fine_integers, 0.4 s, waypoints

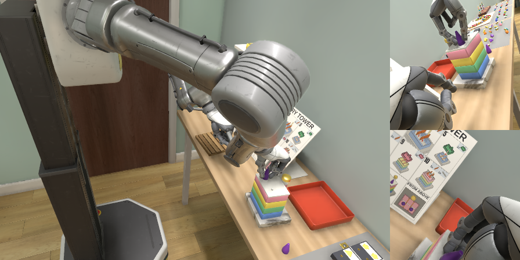R 537 -364 961, -1 0 -100, 100 0 -1, 11, tips 16 34 134, 25 61 135, 7 61 135, -11 46 60. L 475 -142 909, -2 -24 -97, -59 78 -19, 0, tips 27 -85 102, 31 -119 131, 5 -44 71, -11 -41 63. Base. Camera 81 -842 1550, 30 76 -58, 94 -33 6
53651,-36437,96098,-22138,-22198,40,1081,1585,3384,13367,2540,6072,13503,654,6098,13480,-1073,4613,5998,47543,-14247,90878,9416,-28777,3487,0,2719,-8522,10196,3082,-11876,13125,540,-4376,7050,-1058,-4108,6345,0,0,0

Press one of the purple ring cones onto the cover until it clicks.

53654,-36472,96331,-22158,-22202,34,0,1585,3514,13414,2534,6213,13527,599,6139,13526,-1074,4616,5990,47452,-14210,90909,9415,-28780,3497,0,2725,-8554,10263,3077,-11879,13123,576,-4348,6999,-1055,-4111,6337,9,-18,-5
